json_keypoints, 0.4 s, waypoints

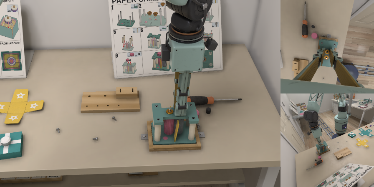R 523 -664 129, 0 0 -100, -100 0 0, 21. Base. Camera -322 -510 869, 77 -3 -63, -5 -100 0
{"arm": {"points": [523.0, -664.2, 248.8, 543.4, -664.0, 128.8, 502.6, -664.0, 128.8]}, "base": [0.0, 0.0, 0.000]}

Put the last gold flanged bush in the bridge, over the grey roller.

{"arm": {"points": [522.8, -664.3, 249.2, 550.9, -664.0, 129.2, 495.0, -664.0, 129.2]}, "base": [-0.5, 0.0, 0.000]}
